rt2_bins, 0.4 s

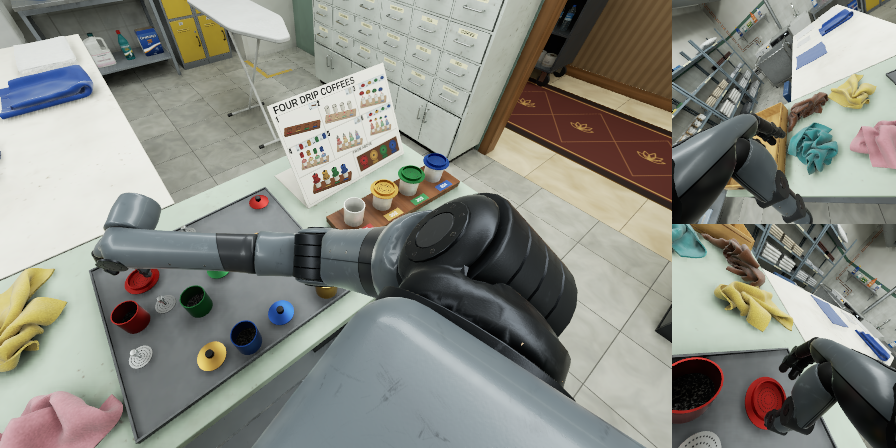R 690 -47 64, 2 2 -100, 89 45 2, 57, tips 17 9 124, 27 83 124, 6 83 124, -13 40 67. L 429 466 364, 0 0 -100, -98 -19 0, 96, tips 17 13 122, 29 -106 123, 6 -107 125, -18 -107 121. Base. Head -52 50. Camera 97 -60 659, 39 -50 -77, -79 -62 0

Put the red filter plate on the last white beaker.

0 128 127 108 128 128 128 103 128 128 128 128 128 128 128 128 128 128 128 128 128 128 128 128 128 128 0 128 128 128 128 128 128 128 128 128 128 128 128 128 128 128 128 128
